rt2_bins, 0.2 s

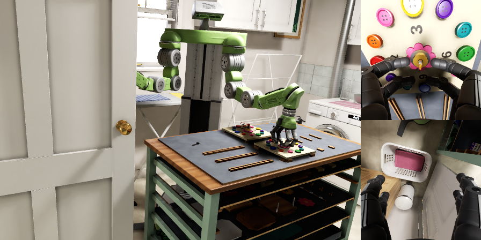R 477 -338 80, 0 0 -100, 49 87 0, 126, tips 18 -74 147, 18 74 147, -18 74 147, -18 -74 147. L 514 501 42, 4 -6 -100, 80 60 0, 32, tips 18 23 130, 18 -25 131, -18 -17 128, -18 17 129. Base. Camera 1946 340 522, -94 -22 -27, -25 97 6

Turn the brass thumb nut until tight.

0 128 128 128 128 128 128 0 128 128 128 128 128 128 128 128 128 128 128 128 131 134 128 128 128 217 196 128 128 128 128 130 129 128 128 128 128 128 128 128 128 128
